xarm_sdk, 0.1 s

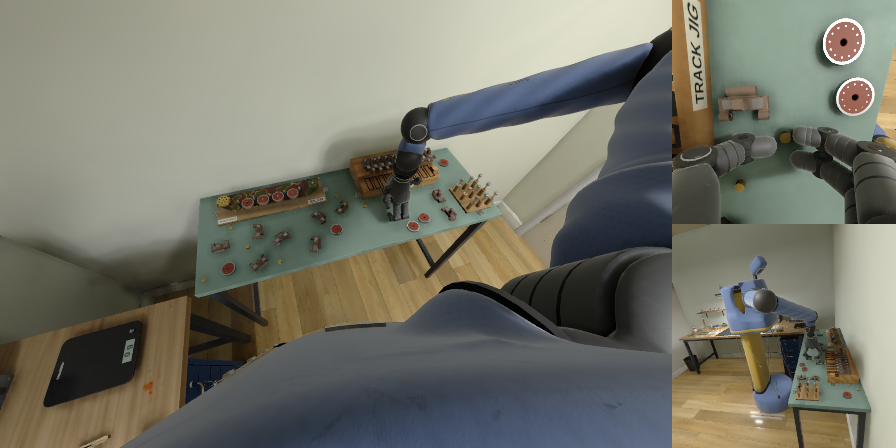R 563 -372 820, 0 0 -100, -100 -1 0, 17, tips 0 -20 159, 15 19 160, -15 19 160. Base. Head -16 57. Camera 123 -27 1532, 52 -15 -84, -27 -96 0
arm.set_servo_cartesian([563.1, -371.9, 819.8, -179.8, -0.1, -89.6])
arm.set_gripper_position(92)
arm.move_thumb(0.0, -20.1, 158.8)
arm.move_index(15.2, 19.2, 159.8)
arm.move_middle(-15.2, 18.6, 160.3)
base.move(0.0, 0.0, 0.0)
head.move(-15.9, 57.0)

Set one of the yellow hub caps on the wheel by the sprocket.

arm.set_servo_cartesian([563.3, -372.5, 808.7, -179.8, -0.1, -89.6])
arm.move_thumb(0.0, -19.9, 158.4)
arm.move_index(15.2, 19.5, 159.8)
arm.move_middle(-15.2, 18.6, 160.5)
